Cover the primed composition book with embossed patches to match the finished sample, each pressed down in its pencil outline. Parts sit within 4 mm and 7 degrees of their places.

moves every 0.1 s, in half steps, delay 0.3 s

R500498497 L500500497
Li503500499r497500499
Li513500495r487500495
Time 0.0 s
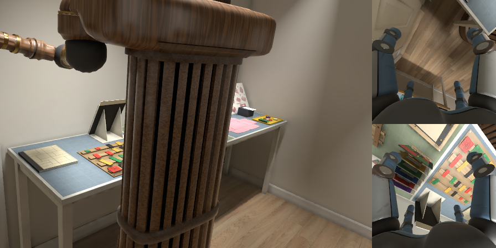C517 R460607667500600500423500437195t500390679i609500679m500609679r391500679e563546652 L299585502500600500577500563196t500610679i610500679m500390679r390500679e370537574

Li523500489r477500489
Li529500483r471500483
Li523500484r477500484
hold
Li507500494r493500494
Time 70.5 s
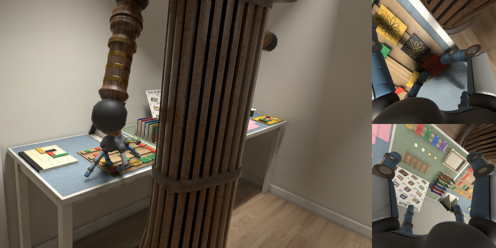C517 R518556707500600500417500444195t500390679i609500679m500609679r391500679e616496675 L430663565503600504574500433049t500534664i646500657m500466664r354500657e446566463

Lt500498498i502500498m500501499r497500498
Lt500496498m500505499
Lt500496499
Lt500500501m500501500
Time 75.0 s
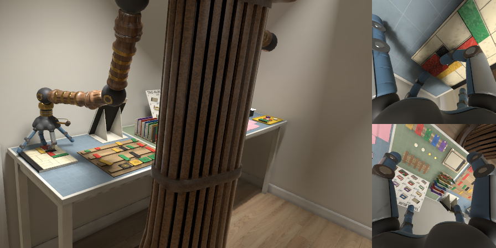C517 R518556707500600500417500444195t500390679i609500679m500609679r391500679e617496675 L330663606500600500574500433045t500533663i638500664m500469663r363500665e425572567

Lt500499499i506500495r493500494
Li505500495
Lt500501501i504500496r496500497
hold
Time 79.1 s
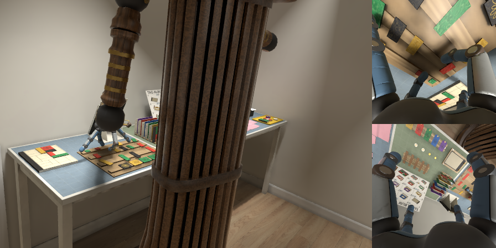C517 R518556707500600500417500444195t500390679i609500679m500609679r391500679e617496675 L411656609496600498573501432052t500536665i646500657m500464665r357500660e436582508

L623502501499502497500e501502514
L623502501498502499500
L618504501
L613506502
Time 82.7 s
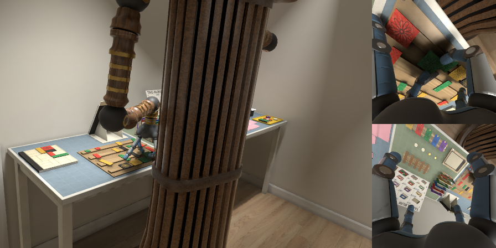C517 R518556707500600500417500444195t500390679i609500679m500609679r391500679e616496675 L459660608497600497572500431045t500533663i639500663m500469663r364500666e438582510

L379494481502498501500e491494480
L379496481e493498489
L379496481e496500495
L379496481502498501500e500500504
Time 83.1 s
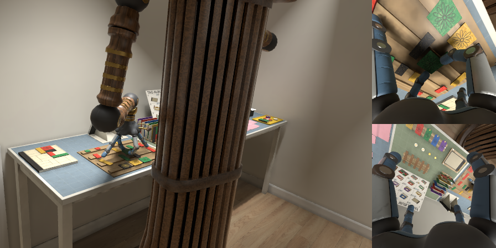C517 R518556707500600500417500444195t500390679i609500679m500609679r391500679e616496675 L432657605498600498572500431045t500533663i639500663m500469663r364500666e433581503

L377496480e502502513
L378498478e504504521
L379498481502498501500e505506534
L379500481e509508547
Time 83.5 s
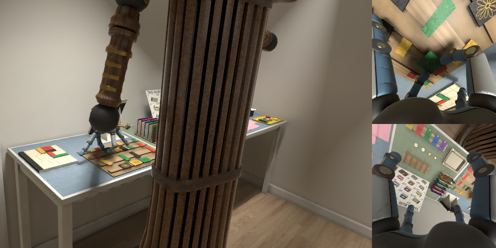C517 R518556707500600500417500444195t500390679i609500679m500609679r391500679e616496675 L405657601499600498573500431045t500533663i639500663m500469663r364500666e432580501

L380500482e516510563
L393500485e518510574
L408500487501498503500
L415500486
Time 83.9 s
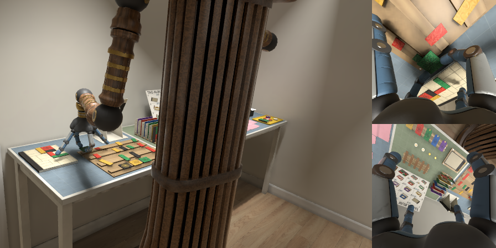C517 R518556707500600500417500444195t500390679i609500679m500609679r391500679e617496675 L378657597500600499573499432045t500533663i639500663m500469663r364500666e434582508

L419500487
L426502488
L425502490
L422500490499498502500e483470625
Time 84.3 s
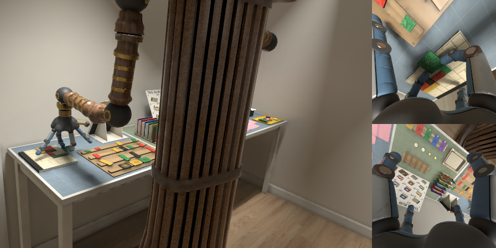C517 R518556707500600500417500444195t500390679i609500679m500609679r391500679e617496675 L357657594501600500574500432045t500533663i639500663m500469663r364500666e439583527

L420500489e469460626
L420502489e455454613
L418502488e441452591
L417500490e428458562
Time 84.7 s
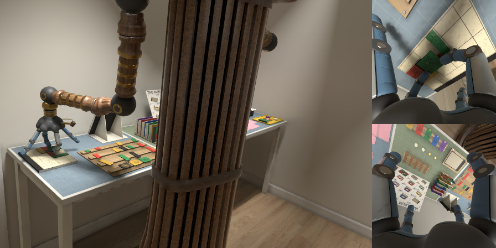C517 R518556707500600500417500444195t500390679i609500679m500609679r391500679e617496675 L340658591501600501574500433045t500533663i639500663m500469663r364500666e439579554

L420502489e423464535
L432504489e433472518
L451504492e452480511
L477500496501500503500
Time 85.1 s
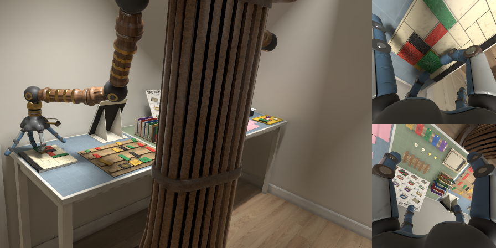C517 R518557707500600500417500444195t500390679i609500679m500609679r391500679e617496675 L323659589501600500574499433045t500533663i639500663m500469663r364500666e425569573

hold
L500496500
hold
hold
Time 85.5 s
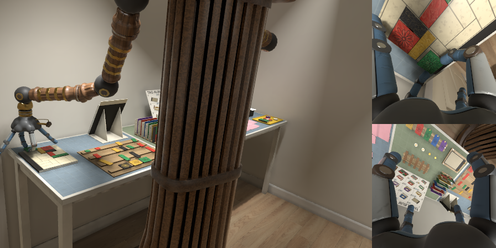C517 R518556707500600500417500444195t500390679i609500679m500609679r391500679e617496675 L314660588501600500574500433045t500533663i639500663m500469663r364500666e414565576

L500510500
L501520503
L500518500
L500510500t500499500i501500499m500502499r496500497
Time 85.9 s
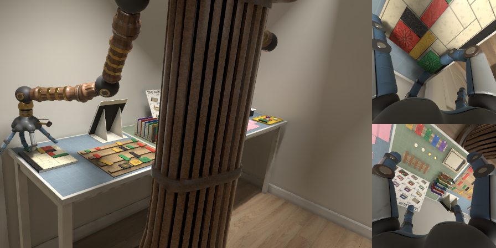C517 R518556707500600500417500444195t500390679i609500679m500609679r391500679e617496675 L314660588500600500574500433045t500533663i639500663m500469663r364500666e415565576

L501504498m500501500r499500499
Lt500500501i501500500m500499500r500500501
Lt500501500i501500499m500498500r501500501
Lt500503504m500497500
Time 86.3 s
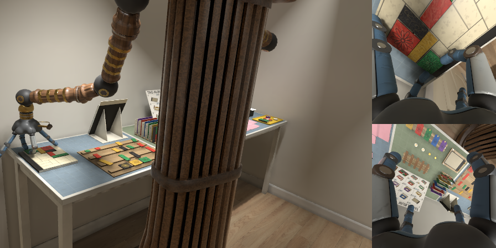C517 R518556707500600500417500444195t500390679i609500679m500609679r391500679e617496675 L314663589500600500574500433045t500534663i639500664m500469663r363500666e414565575

Lt500501501i504500497m500496502r495500496
Li505500496r493500494
Li505500495r491500493
Li504500497r495500496
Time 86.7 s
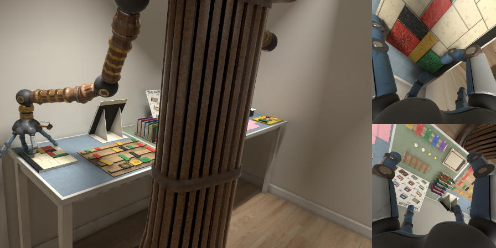C517 R518556707500600500417500444195t500390679i609500679m500609679r391500679e617496675 L315663589500600500574500433049t500535665i639500663m500467663r365500667e414565575

Lt500501500r495500496
Li504500496r495500496
Li502500498r496500496
hold
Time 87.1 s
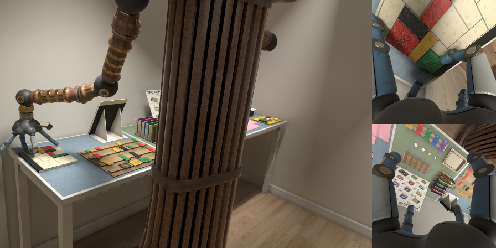C517 R518556707500600500417500444195t500390679i609500679m500609679r391500679e617496675 L315664589500600500574500433050t500534664i643500660m500465665r359500662e414565575

Lt500497498m500503498r497500497
L499494497t500491498m500508498
L499488497t500496500m500501500
L501490498t500500499i498500502m500500499r497500497
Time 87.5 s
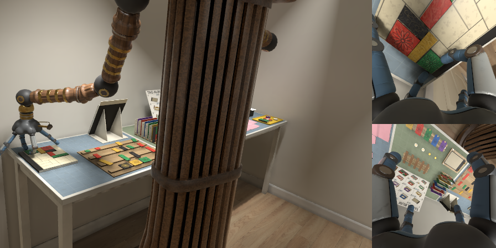C517 R518556707500600500417500444195t500390679i609500679m500609679r391500679e617496675 L315664589500600500574500433051t500535665i646500657m500465665r358500661e414565575

Lt500504500i500499500m500503500r496500496
L503500499t500497499i501500500m500506499
L505500503t500492500i501500499
L509500505t500494500m500505500
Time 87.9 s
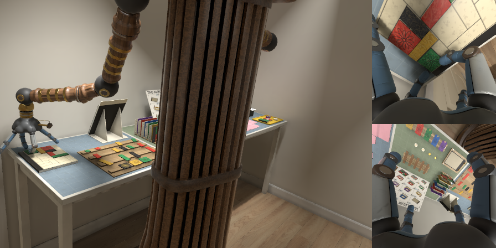C517 R518556707500600500417500444195t500390679i609500679m500609679r391500679e617496675 L315662589500600500574500433043t500531663i645500658m500468663r358500662e415565575

L512502507t500495500
L509506505t500501500i500500499m500502500r496500496
L503510499t500498500i502500498r495500496
L499512497t500499500i502500498m500501499r496500496
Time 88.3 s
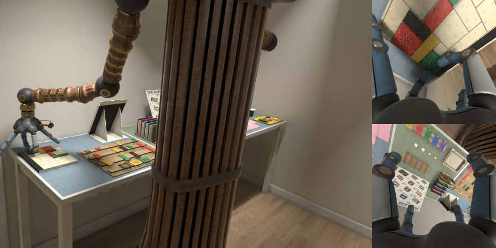C517 R518556707500600500417500444195t500390679i609500679m500609679r391500679e617496675 L316662590500600500574500433031t500525663i644500659m500475663r359500662e416565575

L499510497i504500496m500501500r495500496
Li505500496r495500496
Li504500497r497500497
Li503500497r499500499
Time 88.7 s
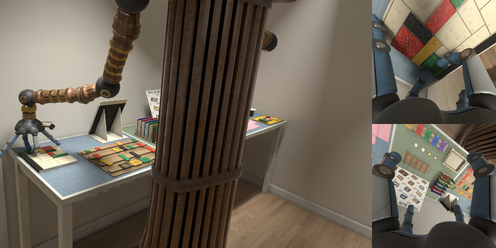C517 R518556707500600500417500444195t500390679i609500679m500609679r391500679e617496675 L317664591500600500574500433027t500523662i642500661m500477662r358500661e416566575

Li501500499r502500501
Li499500501r502500502
Li498500502r502500502
L504502498m500499500
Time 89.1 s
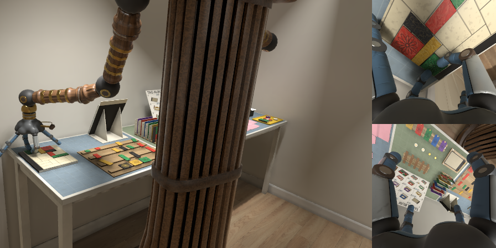C517 R518557707500600500417500444195t500390679i609500679m500609679r391500679e617496675 L317664591500600500574500433026t500523662i644500659m500477662r355500659e416566575

L518494497t500503501i499500501m500496501r501500500
L537482497t500508501i502500498m500491503r498500498
L559478496t500512503i503500497m500488503r496500497e560532466
L575482496i503500497e567546431
